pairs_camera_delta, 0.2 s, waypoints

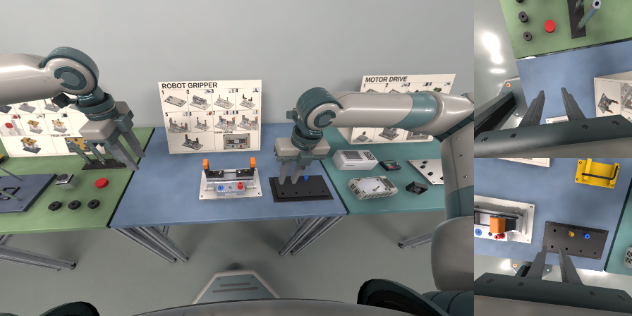R 168 71 526, -1 67 74, 100 -4 4, 31. L -315 7 497, 0 67 74, -3 -74 67, 43. Base. Camera 529, 0 -67 -74

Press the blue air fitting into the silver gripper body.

R: position x=+62 y=-19 z=+25 rotation rx=+0.0 ry=+0.4 rz=-0.3 grip=+1 | L: position x=+0 y=-1 z=+0 rotation rx=+0.0 ry=+0.0 rz=+0.0 | base forward=+0 left=+0 turn_left=+0.0
